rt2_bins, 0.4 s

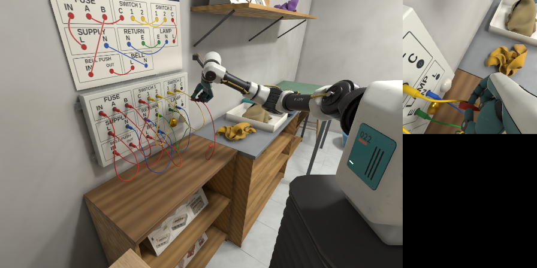R 452 -622 1084, 62 10 -78, -46 -76 -46, 1, tips 17 34 106, 18 57 108, 6 45 64, -10 42 57, -22 41 52. Base. Camera 405 329 1404, 1 -88 -47, -100 -1 0

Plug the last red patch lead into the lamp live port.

0 150 84 91 133 119 109 254 129 131 127 128 126 127 128 128 127 128 129 126 128 128 127 128 128 128
